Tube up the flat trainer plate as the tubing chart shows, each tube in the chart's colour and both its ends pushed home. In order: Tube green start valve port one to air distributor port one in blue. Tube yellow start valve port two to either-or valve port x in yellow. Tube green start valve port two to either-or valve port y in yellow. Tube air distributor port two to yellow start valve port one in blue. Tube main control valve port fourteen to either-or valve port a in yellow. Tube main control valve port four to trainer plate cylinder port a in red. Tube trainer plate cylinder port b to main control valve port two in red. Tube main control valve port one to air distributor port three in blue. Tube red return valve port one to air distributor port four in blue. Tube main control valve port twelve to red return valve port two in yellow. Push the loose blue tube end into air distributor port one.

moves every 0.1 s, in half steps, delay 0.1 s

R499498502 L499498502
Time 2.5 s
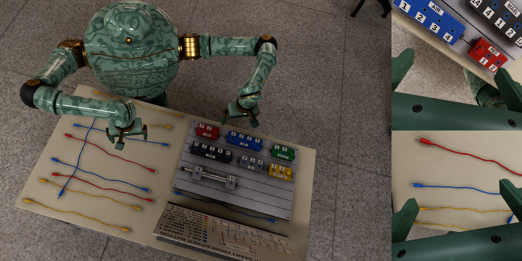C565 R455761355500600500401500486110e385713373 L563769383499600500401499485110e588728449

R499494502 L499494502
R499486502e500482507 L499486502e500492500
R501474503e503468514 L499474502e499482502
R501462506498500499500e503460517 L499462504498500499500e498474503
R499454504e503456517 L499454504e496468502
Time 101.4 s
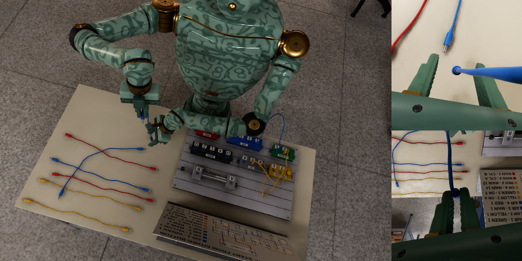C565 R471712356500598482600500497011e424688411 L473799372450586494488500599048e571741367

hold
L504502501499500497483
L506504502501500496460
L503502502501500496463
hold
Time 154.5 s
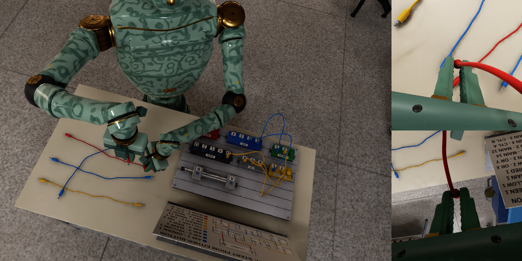C565 R464716321498600491595499470011e405684358 L473789337456588482462500592010e556736388

R558546525517558492500 L558416493502510501500
R572550532518562488500 L576424491502510501500
R586554537516562487500 L591434487500510500500
R595556541515562486500 L599446486500510500500
R600558544511560483500 L607458486502510501500
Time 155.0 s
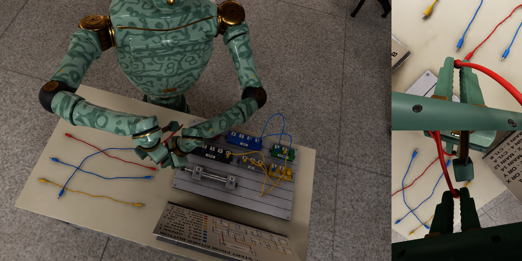C565 R485731330507600506562501422011e416687355 L494769335454588485470500596010e574726389

R602558546510558482500 L609470485503510499500
R602558546508554481500 L607482486501510498500
R600560544506554480500 L605492485500508500500
R600562544504554481500 L604500486500508500500
R599564543501552481500 L601508487500508500500
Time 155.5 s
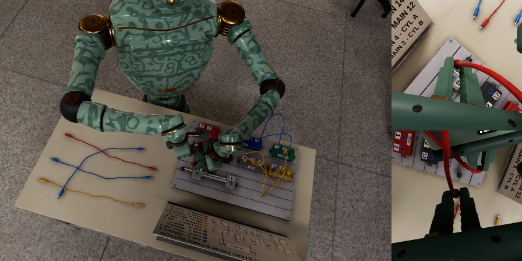C565 R510747341524597505518501402011e425695353 L521765332453588490478500598010e587723395

R594568543499552480500 L598518487500508500500
R590572542496554481500 L594528487500508500500
R587576540496554481500 L587538489500508500500
R581580538494550481500 L582548490498506499500
R572588532492532480500 L574562490498504499500
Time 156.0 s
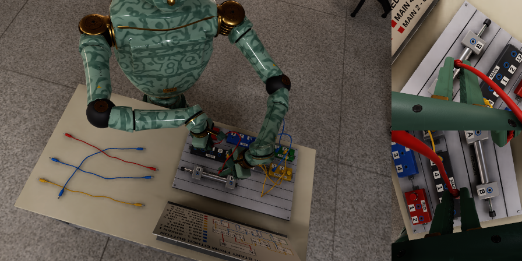C565 R535767352538592487467500405011e441704354 L547772329451587494486499599010e594725401

R563594528492512480500 L563572492
R542590519492504483500 L543576493
R525580513492502483500 L525570495
R514560507495500487500 L511556498
R505540503496498492500 L503538499
